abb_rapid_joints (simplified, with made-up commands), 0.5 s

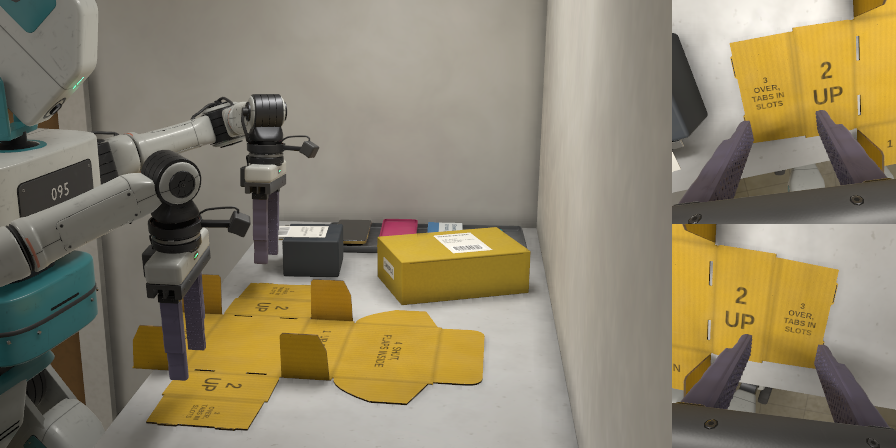R joints 95 44 -76 94 -80 103 -136, 474 -205 881, -2 10 -99, 16 -98 -10, 70. L joints 104 61 -85 113 -74 98 -117, 401 252 881, 1 -10 -99, 15 -98 10, 70. Torso joints 202. Base. Camera 1048 -1263 1411, -31 91 -28, 95 32 -1
T_ROB_R: MoveAbsJ [94.9,43.9,-76.4,94.3,-80.4,102.9,-136.4], v10, fine, tool0;
T_ROB_R: g_MoveTo 70.0;
T_ROB_L: MoveAbsJ [103.8,61.2,-85.2,113.4,-73.8,97.6,-116.7], v10, fine, tool0;
T_ROB_L: g_MoveTo 70.1;
Set_torso [201.7];
Set_base [0.0,0.0,0.0];

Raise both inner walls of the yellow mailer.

T_ROB_R: MoveAbsJ [94.5,42.6,-78.1,88.8,-83.9,102.5,-141.4], v80, fine, tool0;
T_ROB_L: MoveAbsJ [102.7,61.1,-86.7,109.1,-77.3,98.3,-121.6], v80, fine, tool0;
Set_torso [203.0];
